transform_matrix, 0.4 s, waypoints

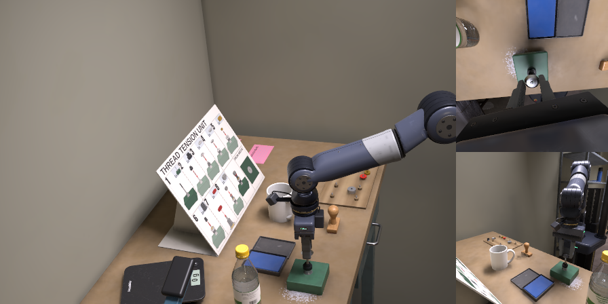R 538 255 108, -1 0 -100, 34 -94 0, 30. Camera 19 1376 1103, 47 -73 -49, -87 -49 -10
matrix: 0.940 0.340 -0.008 0.538 0.340 -0.940 -0.003 0.255 -0.009 0.000 -1.000 0.108; gripper: 0.030

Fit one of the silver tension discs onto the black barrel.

matrix: 0.941 0.340 -0.008 0.538 0.340 -0.941 -0.005 0.254 -0.009 0.002 -1.000 0.098; gripper: 0.020
